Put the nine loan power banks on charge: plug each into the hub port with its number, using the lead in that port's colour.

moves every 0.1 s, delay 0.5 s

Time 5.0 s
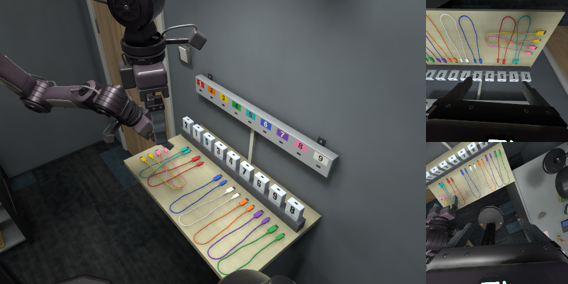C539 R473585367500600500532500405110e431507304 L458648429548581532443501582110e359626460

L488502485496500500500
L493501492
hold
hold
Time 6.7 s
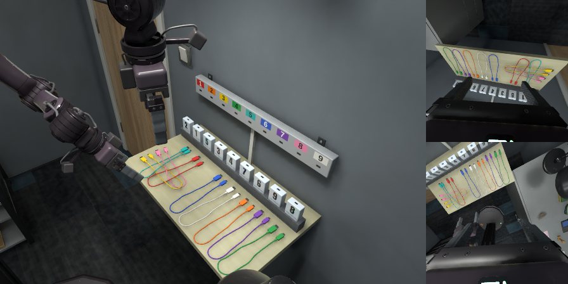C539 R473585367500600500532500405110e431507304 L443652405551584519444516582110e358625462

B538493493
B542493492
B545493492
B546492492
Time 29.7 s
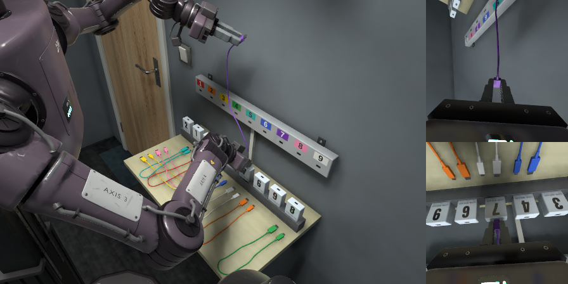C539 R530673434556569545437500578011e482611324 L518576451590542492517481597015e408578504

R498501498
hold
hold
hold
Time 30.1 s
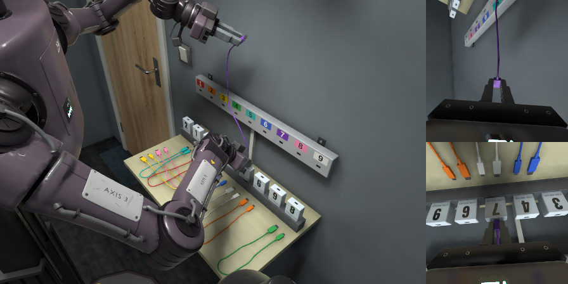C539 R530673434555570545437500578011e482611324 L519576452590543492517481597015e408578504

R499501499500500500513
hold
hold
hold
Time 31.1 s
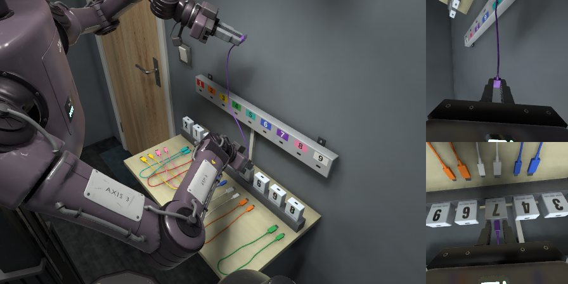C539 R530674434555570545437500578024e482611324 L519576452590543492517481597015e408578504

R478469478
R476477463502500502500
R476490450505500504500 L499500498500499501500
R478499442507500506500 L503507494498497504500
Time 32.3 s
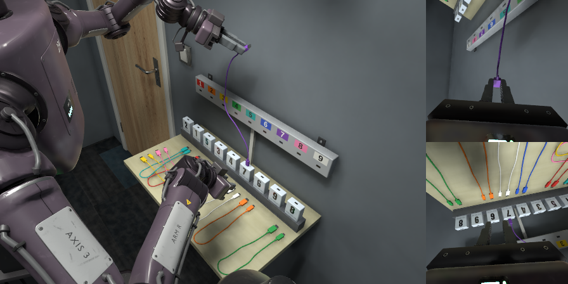C539 R511663394547570554438483577024e470600275 L523585447584555497509492599015e426579499

R500499475500502503500 L519549475495474517500e548478437
R500499486 L518550478497476514500e539487435
R499499495500501500500 L514551482498480511500e529503440
L509549490499487506500
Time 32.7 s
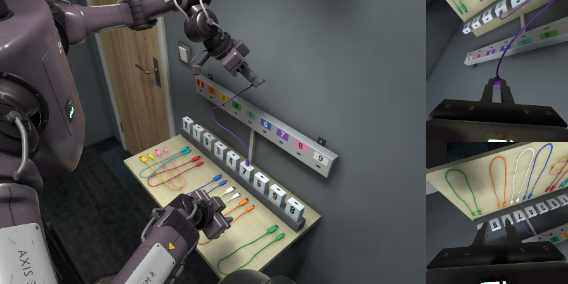C539 R508663370543571556444472578036e460584260 L533606435563577510478506597015e451563484

L503548498499495502500
L502537504
L504525507
L503513505
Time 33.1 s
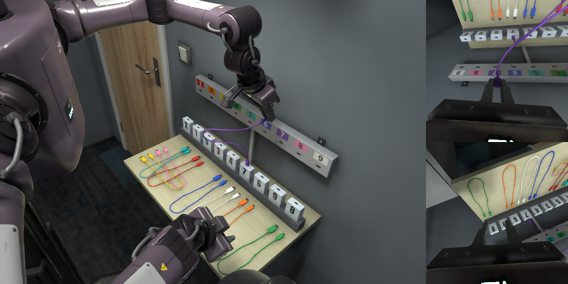C539 R509663360541572556447470579036e457579257 L543627424537590524443502582015e468557458

L501504502500500500500
L499500500
hold
hold
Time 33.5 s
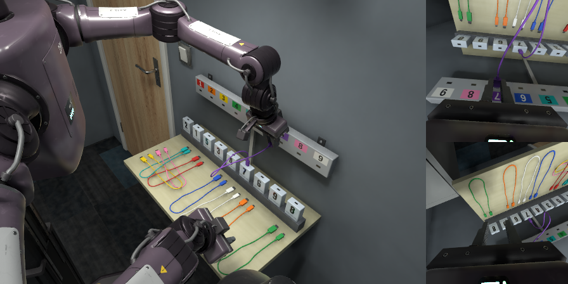C539 R509663360542572555447470579036e457579257 L545644423531591526437500577015e470564453

hold
hold
hold
L498499501
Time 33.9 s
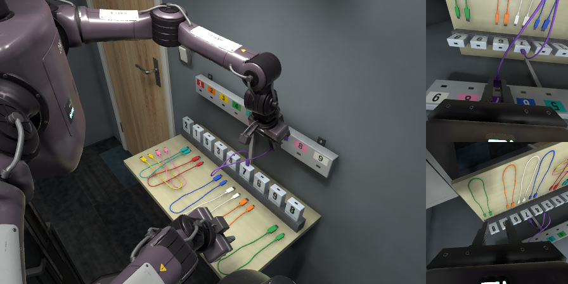C539 R509663360542572555447470579036e457579257 L547648424531591526437500577015e470566452

R499500502 L498500502
R499500503 L498500503
hold
L498499502
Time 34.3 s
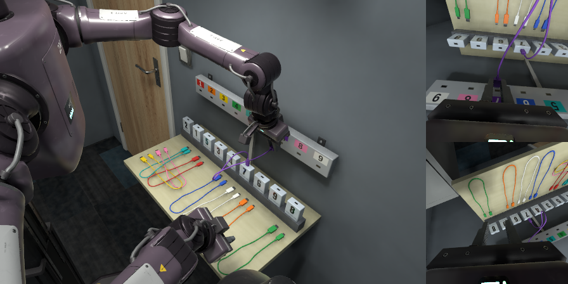C539 R509663361542572555447470579036e457579257 L547648425531591526437500577015e470566452

hold
hold
L499499502
L501499505499500501500
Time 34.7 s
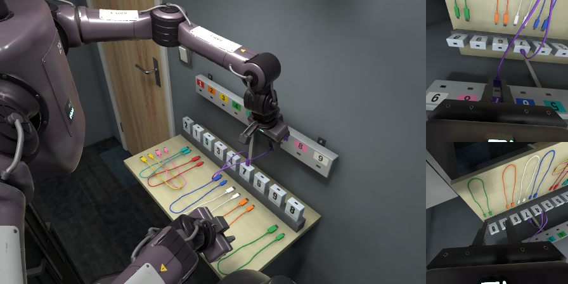C539 R509663361542572555447470579036e458580257 L547648425531591526437500577015e469566453

L502499507
L502499505
L500499503
hold
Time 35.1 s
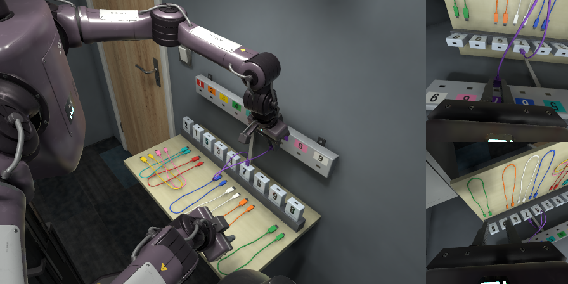C539 R509663361542572555447470579036e458580257 L547648425531591526437500577015e469566453

hold
L499500501
L501500502501500499500
L502500503
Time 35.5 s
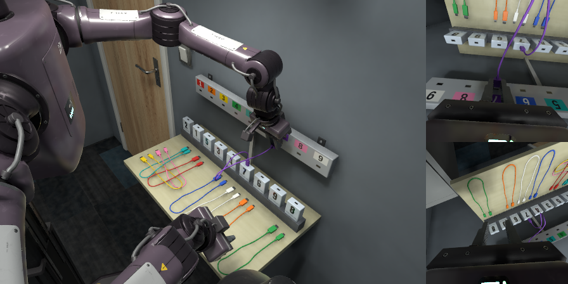C539 R509663361542572555447470579036e458580257 L548648427530592525437500577015e469566453

L502499504
L502499504
L503499505
L505499507
L506499507500500499500
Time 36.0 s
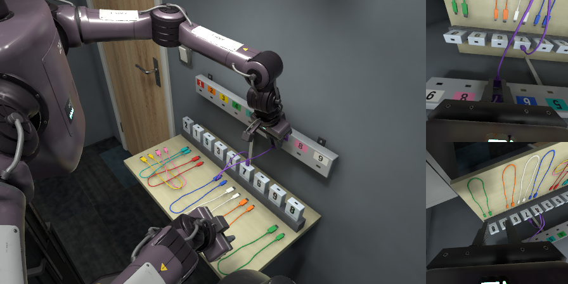C539 R509663361542572555447470579036e458580257 L549648427531592526437500577015e470566453

L505499507
hold
hold
hold
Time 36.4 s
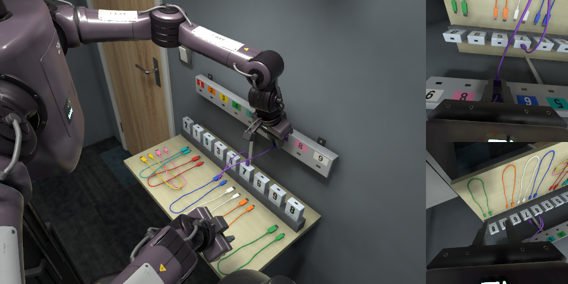C539 R509663361542572555447470579036e458580257 L550648428530592525437499578015e470567451

L504499505
L505499507
L507499508
L508499509
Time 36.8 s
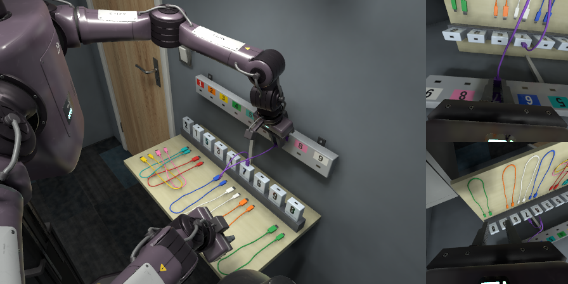C539 R509663361542572555447470579036e458580257 L551648429530592525437500578015e470567451

L505499507
L503499505
L500499503
L499499502
L499499502
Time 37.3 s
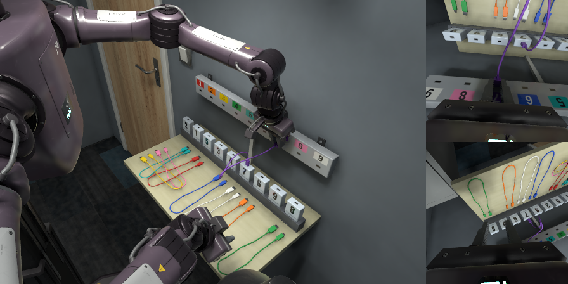C539 R508663361542572555447470579036e458580257 L551648429529592525437499578015e470567450

L499499502
hold
hold
L499499502500500499513
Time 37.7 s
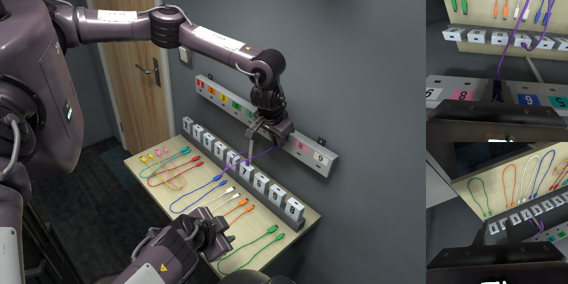C539 R509663361542572555447470579036e458580257 L551648429530592525437500578015e470567452

hold
hold
hold
hold
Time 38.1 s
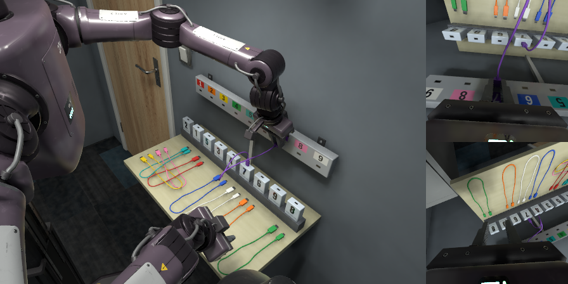C539 R509663361542572555447470579036e458580257 L551648429531592525437500578015e470567452

hold
hold
hold
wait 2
R498499501500500501487 L497497500
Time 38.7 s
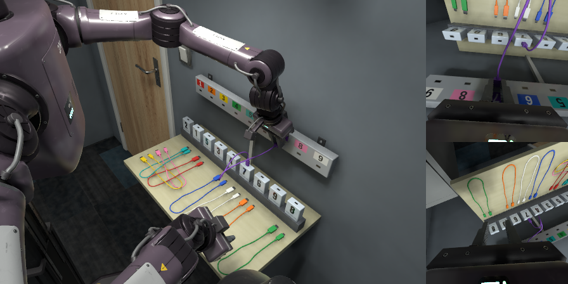C539 R509663361542572555447470579036e458580257 L551648429531592525437500578015e470567452

R495500504502504504500 L495490498
R491502509505509509500 L493482496
R486504515508514515500 L490472494
R483505520510518519500 L486464492500501500500
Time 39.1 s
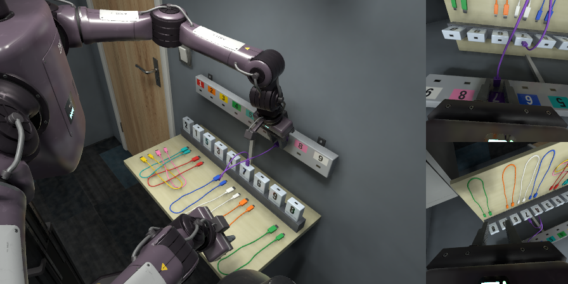C539 R509663361542572555447470579036e458580257 L551648429531592525437500578028e470567452

R479506523512522523500 L477465496499508499500
R477508525513525526500 L468472502498517497500e481479544
R476508527512527528500 L463488513498525495500e467486560
R475507528511528529500 L460503520498531493508e455500567
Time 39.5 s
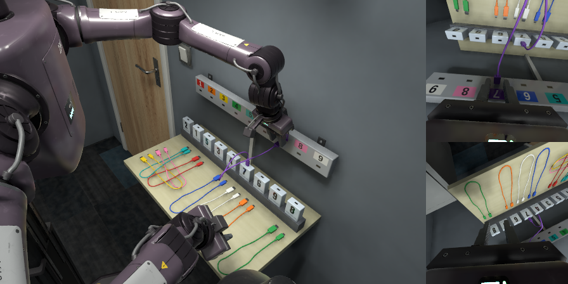C539 R507664364540573555458461582023e459582258 L549643428531591525437500578028e469563454

R475507528511529529500 L460511523499533490500
R476508527510529529500 L461512523501532488500
R477508526509529529500 L461512522503532486500
R477508526508530529500 L461511521504531484500
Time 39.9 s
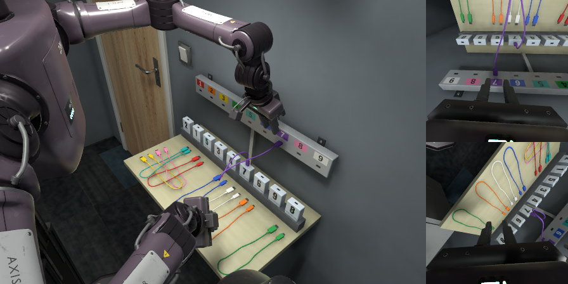C539 R498667373532576557506439579023e461591263 L539629426539590518452503588028e461556472

R481509529507531528500 L461510521505529482500
R488511532505531526500 L461509522507528480500
R497512536503532523500 L460511522512528479500
R505513539502534519500 L459513520516527478500
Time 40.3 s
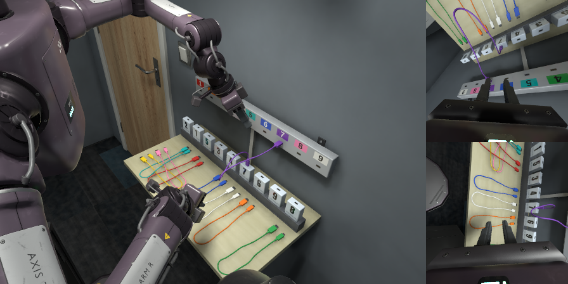C539 R488671386522579557563444554023e462602271 L522634436556583495499506600029e432561499

R514514541501534515500 L459516516521526480500
R521514542500533511500 L458520513527524482500
R525514542500532508500 L457523508532524485500
R526513541500531505500 L457525504535523488500
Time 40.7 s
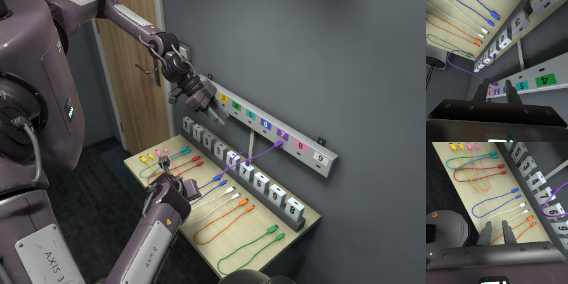C539 R481676399516581556596474511023e461616285 L505639446570567474542491590036e396565507

R523512538501528503500 L458526502536522491500
R521510533502525502500 L459526502536522492500
R517507524502520501500 L463523501533521494500
R512504516502514500500 L468520501529518495500
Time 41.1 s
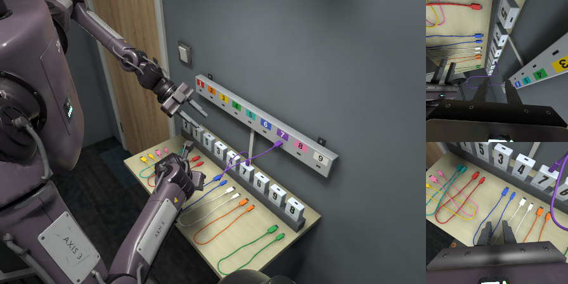C539 R487681416523585548594493467023e458626303 L489645453576557467562455564036e381564505

R507502508502507500500 L476515500522514496500
L483510499515510498500
L491505499508505499500
R500499498500500499500
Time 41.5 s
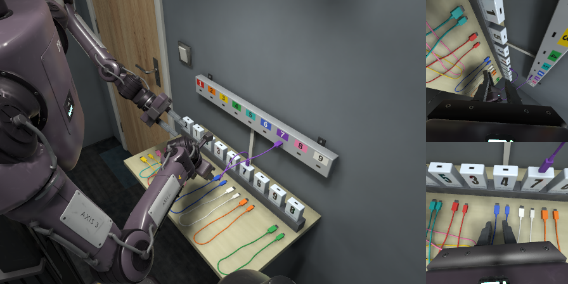C539 R498688435536586535569500428023e459628329 L469658455574562474565424502036e373561503

hold
R499500499
hold
hold
